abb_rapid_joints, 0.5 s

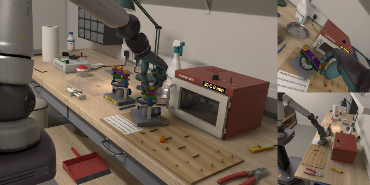R joints -44 15 -41 108 3 24 12, 548 59 161, 1 0 -100, 99 -12 1, 15, tips 14 31 124, 24 61 126, 6 61 125, -10 43 56, -22 42 51. Torso joints 666. Base. Camera -97 -702 456, 58 75 -31, 80 -59 7
MoveAbsJ [-44.3,15.3,-41.1,108.1,3.2,23.7,11.9], vmax, fine, tool0;
g_MoveTo 15.4;
Set_thumb [14.3,30.6,124.0];
Set_index [24.4,61.0,125.6];
Set_middle [5.9,61.1,125.0];
Set_ring [-9.9,43.2,55.8];
Set_little [-21.7,41.7,50.8];
Set_torso [666.0];
Set_base [0.0,0.0,0.0];

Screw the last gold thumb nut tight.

MoveAbsJ [-55.7,19.4,-52.0,106.6,-3.3,27.9,31.5], vmax, fine, tool0;
g_MoveTo 0.6;
Set_thumb [19.8,53.7,115.9];
Set_index [21.6,47.3,120.7];
Set_middle [5.6,51.4,120.9];
Set_ring [-10.0,43.5,55.6];
Set_little [-21.3,41.7,50.8];
